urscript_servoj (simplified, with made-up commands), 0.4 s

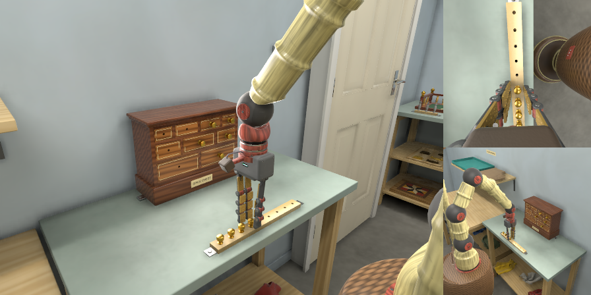R joints -23 -2 29 116 0 37 95, 409 159 39, -1 0 -100, -96 -29 1, 29. Torso joints 92. Base. Camera -142 471 462, 86 -36 -35, -39 -92 0
servoj([-0.3938, -0.0368, 0.5122, 2.0298, 0.0050, 0.6435, 1.6624])
rq_move(198)
set_torso([0.092])
set_base([0.000, 0.000, 0.0000])

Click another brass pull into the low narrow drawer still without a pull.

rq_move(243)
